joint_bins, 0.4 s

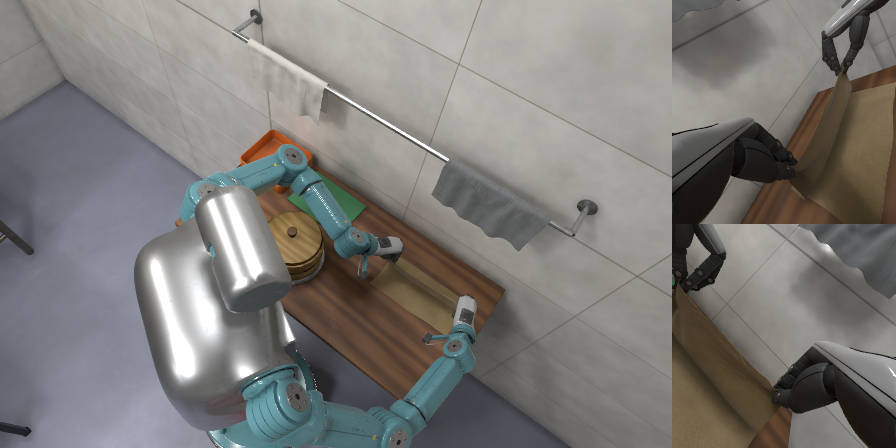R joints 46 26 -43 65 87 -28 -49, 642 -134 91, 37 33 -87, 64 58 50, 0, tips 14 42 124, 19 51 126, 5 50 125. L joints 70 30 -96 104 11 -70 89, 527 82 92, 24 -2 -97, -97 7 -24, 0, tips 13 -45 125, 24 -49 125, 4 -49 126. Torso joints 366. Base. Camera 45 -384 1372, 25 43 -87, 91 -41 6

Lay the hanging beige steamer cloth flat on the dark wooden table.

115 130 133 129 141 130 107 0 128 128 128 128 128 128 128 128 128 122 121 121 125 127 125 135 0 128 128 128 128 128 128 128 128 128 129 128 128 128
